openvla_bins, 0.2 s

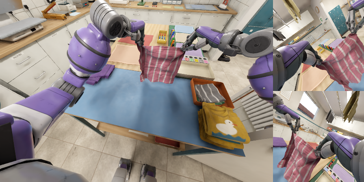R 223 -200 422, -38 14 91, -31 -95 2, 0, tips 15 43 124, 23 50 126, 4 50 125, -13 47 122. L 22 -237 449, 22 24 94, -46 88 -12, 0, tips 12 -44 125, 22 -48 125, 1 -51 127, -13 -47 122. Base. Camera 500, 0 -60 -80

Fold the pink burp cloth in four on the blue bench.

134 121 137 128 131 131 0 128 128 128 128 128 128 128 128 128 128 128 128 133 121 137 129 127 126 1 128 128 128 128 128 128 128 128 128 128 128 128 128 128 128
